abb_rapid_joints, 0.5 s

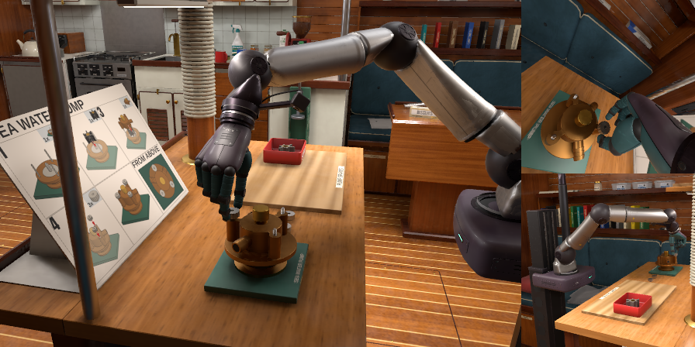R joints 6 51 61 66 -18 57 -46, 567 339 117, 1 -2 -100, 10 100 -1, 18, tips 15 23 124, 15 70 125, 7 43 74, -10 40 65, -22 39 59. Torso joints 579. Base. Camera 342 964 432, 25 -90 -36, -96 -27 1
MoveAbsJ [6.1,50.6,60.9,65.9,-18.0,57.1,-45.9], vmax, fine, tool0;
g_MoveTo 18.2;
Set_thumb [15.0,23.3,124.5];
Set_index [15.2,70.0,125.3];
Set_middle [6.6,43.1,73.9];
Set_ring [-10.1,40.5,65.5];
Set_little [-21.8,39.0,59.2];
Set_torso [579.4];
Set_base [0.0,0.0,0.0];

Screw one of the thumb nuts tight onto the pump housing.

MoveAbsJ [-11.2,67.9,65.8,27.5,-21.6,102.5,-91.8], vmax, fine, tool0;
g_MoveTo 1.8;
Set_thumb [15.0,35.5,124.5];
Set_index [16.2,59.0,125.3];
Set_middle [6.4,43.5,73.6];
Set_ring [-10.1,40.5,65.7];
Set_little [-20.7,38.9,59.9];
